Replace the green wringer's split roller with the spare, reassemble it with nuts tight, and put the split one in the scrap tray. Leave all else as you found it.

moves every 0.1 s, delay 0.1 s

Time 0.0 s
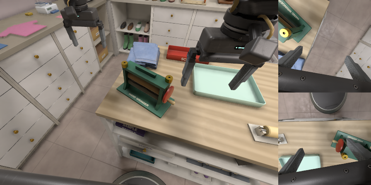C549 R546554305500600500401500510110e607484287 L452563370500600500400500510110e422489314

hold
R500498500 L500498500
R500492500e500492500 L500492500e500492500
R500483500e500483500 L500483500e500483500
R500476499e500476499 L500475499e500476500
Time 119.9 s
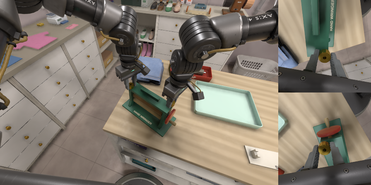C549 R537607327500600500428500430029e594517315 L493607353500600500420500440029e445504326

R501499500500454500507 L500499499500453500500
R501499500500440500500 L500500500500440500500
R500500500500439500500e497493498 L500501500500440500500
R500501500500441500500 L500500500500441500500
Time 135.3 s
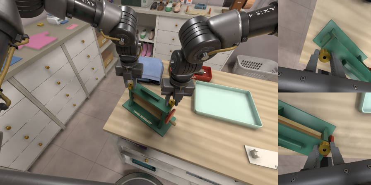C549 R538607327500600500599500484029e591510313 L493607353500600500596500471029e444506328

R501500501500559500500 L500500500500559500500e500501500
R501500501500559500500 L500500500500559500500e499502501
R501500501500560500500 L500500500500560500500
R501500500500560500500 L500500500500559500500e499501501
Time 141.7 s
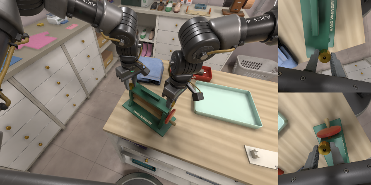C549 R538608328500600500428500430029e594518316 L493608353500600500420500440029e445505327

R501500500500476500507e498494498 L500500500500477500507
R501500500500453500500 L500500500500454500500
R501500500500441500500 L500500500500442500500
R500499500500441500500 L500500500500441500500
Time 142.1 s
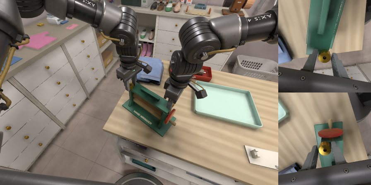C549 R538608328500600500453500412036e594516315 L493607353500600500442500419036e444507328

R500500500500440500500e496492498 L500500500500440500500
R500500499500441500500 L500500500500441500500
R499500499500441500500 L500500499500441500500
R500500500500440500500 L500500500500440500500
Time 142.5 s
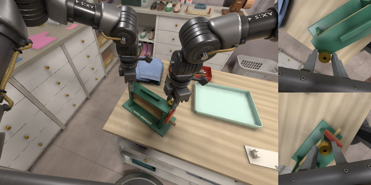C549 R538608328500600500533500406036e593514315 L493608353500600500521500402036e441512330

R500500501500441500500e496492498 L500500500500441500500
R500499500501440500500 L500500500500440500500
R500499499501441500500 L500500500500441501500e498508503
R500500499500440500500 L500500499500441500500e500501500
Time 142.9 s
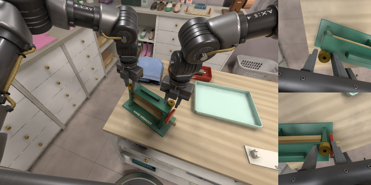C549 R538608328500600500592500461036e591511314 L493608353500600500587500450036e438517332

R500500500500441500500 L501499499500441500500
R500500500500441500500 L500499500500440500500e500501500
R500500500500441500500e496492497 L500500500500441500500e501498499
R500500500500440500500 L500500500500441500500
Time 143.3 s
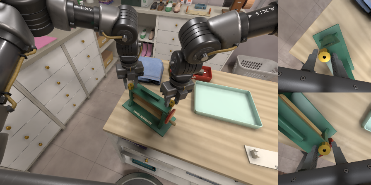C549 R538608328500600500591500542036e590509313 L493607353500600500595500530036e438518333

R500499500500441500500 L500500499500441500500e501499500
R500500499500440500500 L499500500500440500500e500499500
R500500500500440500500 L500499501500440500500e500500500
R500500500500440500500 L500500500500440500500e500500500
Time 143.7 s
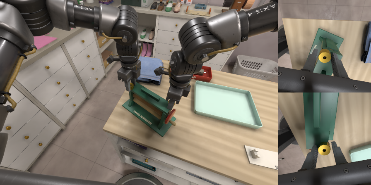C549 R538608328500600500530500595036e589506312 L493608353500600500542500591036e438518333

R500499500500440500500 L500500500500440500500
R500499500500440500500 L500500500500440500500e501497499
R500500500500441500500 L500500499500441500500
R500500500500449500491e495493497 L500499500500449500490e500502500
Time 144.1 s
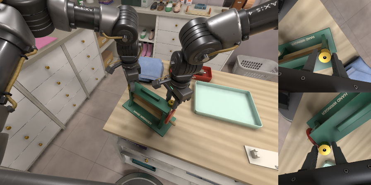C549 R538608328500600500449500586036e588504311 L493608353500600500460500592036e438519333

R500500500500487500500 L500500499500487500500
R500500500500529500500 L499500500500529500500
R500500499500554500496 L500500499500554500500e503489496
R500500499500560500500 L500500499500560500500
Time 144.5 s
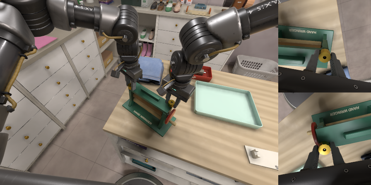C549 R538607328500600500431500572030e587503310 L493607353500600500440500580029e439518333

R500500500500560500500 L500500499500560500497
R499500500500560500500e503505502 L500500500500560500500e505488495
R499500500500559500500 L500500500500560500500
R500500500500557500500 L500500500500557500500
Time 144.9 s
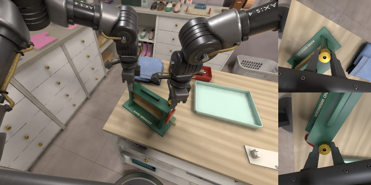C549 R538608327500600500507500600030e588506312 L493608353500600500519500598029e440513331

R500500500500484500500 L499500500500483500500
Le497506503
L499500501500469500495
hold
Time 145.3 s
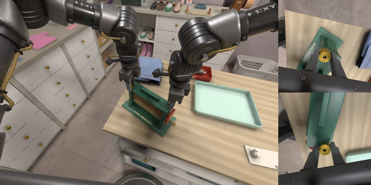C549 R537608327500600500519500598030e589507312 L493608353500600500529500596029e440513331

hold
R500500500500499500490 L500500500500501500490
R500500500500501500500 L500500500500503500500
R500500500500506500500 L500500500500507500500
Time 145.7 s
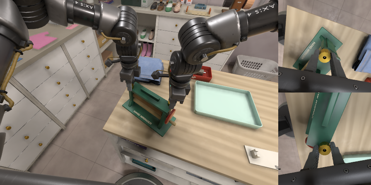C549 R538608328500600500514500599029e589507312 L493608353501600500525500597028e440513331

R500500500500511500500 L500500500500512500500
R500500500500514500500e500499499 L500500500500514500500
R500500500500514500500 L500500500500515500500
R500500500500512500500 L500500500501514500500
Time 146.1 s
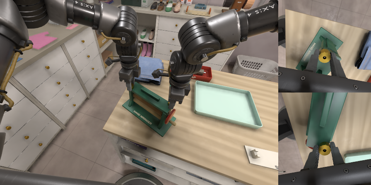C549 R538608328500600500524500597029e589507312 L493608353501600500535500594028e440512331

R500500500500510500500 L500500500500512500500
R500500500500507500500 L500500500500508500500
hold
hold
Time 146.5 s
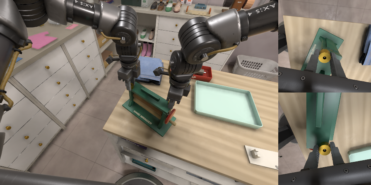C549 R538607327500600500536500593028e589507312 L493607353501600500546500589028e440512330

R500500500500502500514 L501500500500504500514
hold
hold
hold
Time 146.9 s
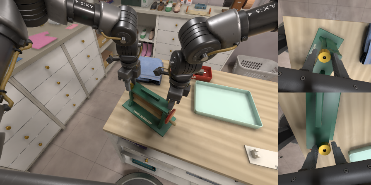C549 R538607328500600500537500593042e589507312 L493607353501600500548500588042e441512330

R500499500 L499499500
R500493500 L499493500
R500485500500500500528 L499485499500500500528
R503472499 L499473497
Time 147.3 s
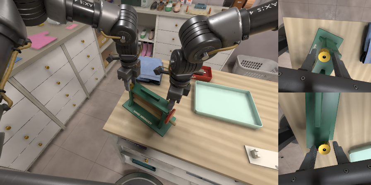C549 R538606327500600500538500593050e589506312 L493606353500600500549500587050e441511330

R508464498 L496464493
R519463497 L488463485e484472485
R531468496 L480468475
R540474495e535484473 L475474469
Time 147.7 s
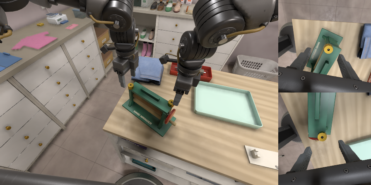C549 R543592327500600500537500593070e594498306 L489593349501600500549500587070e437503326

R540480496e535488474 L475479469500500501500
R532486497500500500500e526492480 L480486476
R521491498 L487491484
R510496499 L494496492
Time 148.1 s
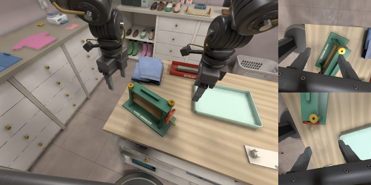C549 R557585326500600500538500593070e607493296 L481585338500600501549499587070e425495320

hold
hold
hold
hold
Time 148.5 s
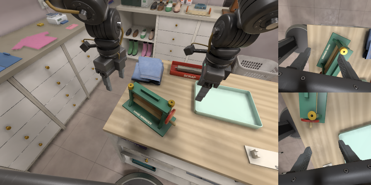C549 R559584325500600500538500593070e609493294 L480584337500600500549500587070e423494318

hold
hold
hold
hold
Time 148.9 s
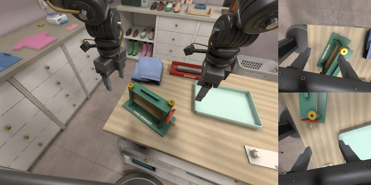C549 R559584325500600500538500593070e609493294 L480584337500600500549500587070e423494319

hold
hold
hold
hold
